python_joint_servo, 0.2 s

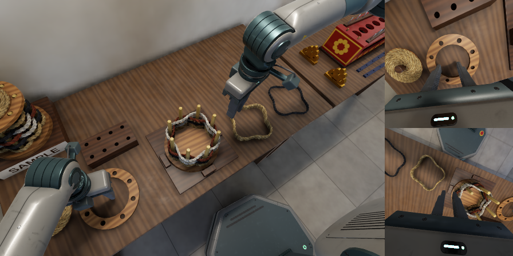R joints 101 8 -94 104 -80 84 77, 493 78 180, 0 1 -100, -32 95 0, 22. L joints 105 83 -119 113 86 -76 23, 458 531 44, 0 0 -100, -12 -99 0, 50. Torso joints 667. Base. Camera 267 362 701, 39 -24 -89, -45 -89 5
right.servo_j([1.771, 0.133, -1.641, 1.823, -1.397, 1.472, 1.349])
right.gripper.move(0.022)
left.servo_j([1.829, 1.443, -2.073, 1.964, 1.497, -1.330, 0.399])
left.gripper.move(0.050)
torso.move(0.667)
base.move(0.000, 0.000, 0.000)

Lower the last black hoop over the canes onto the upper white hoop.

right.servo_j([1.739, 0.285, -1.656, 1.908, -1.430, 1.482, 1.100])
left.servo_j([1.828, 1.444, -2.073, 1.963, 1.496, -1.329, 0.397])
